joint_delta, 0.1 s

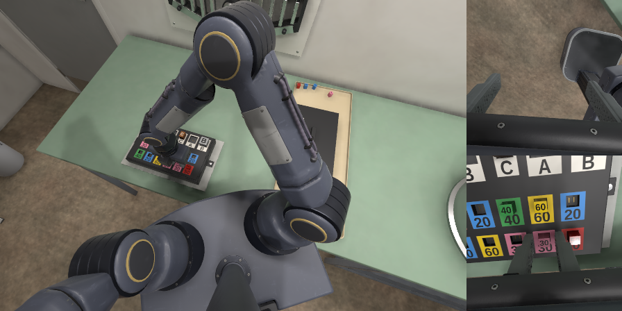R joints -41 58 5 102 -30 39 104, 341 101 69, 0 0 -100, -55 -83 0, 27. L joints -7 -31 -32 106 -34 92 -20, 171 461 356, 0 0 -100, 10 -99 0, 110. Torso joints 574. Base. Head -15 66. Camera 29 -13 744, 39 -11 -91, -26 -97 0

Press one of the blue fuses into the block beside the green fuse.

R500474509501510525492500 B500500500
